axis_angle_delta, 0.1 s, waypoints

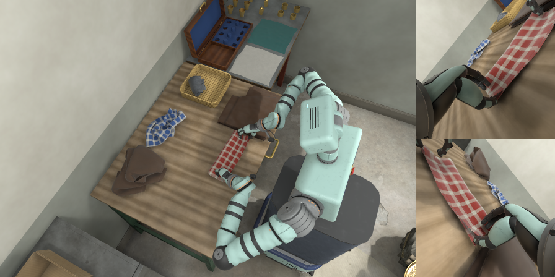R 426 -141 826, 21 7 -98, 92 33 22, 29, tips 13 18 104, 18 60 105, 3 60 105. L 433 107 827, 23 -7 -97, -92 30 -24, 29, tips 13 -18 105, 18 -60 105, 4 -60 106. Base. Camera 185 601 2148, 27 -43 -86, -89 -45 -5

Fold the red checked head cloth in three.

right position: -0.1 0.0 0.1; gripper: 2.9; thumb: 0.0 0.1 0.0; index: 0.0 -0.1 0.1; middle: 0.0 0.1 0.0
left position: -0.1 0.0 0.1; rotation: 0.07 -0.68 0.73 0.9; gripper: 2.9; thumb: 0.0 0.0 0.0; index: 0.0 0.0 0.0; middle: 0.0 0.0 0.0
base: 0.0 -0.1 0.0
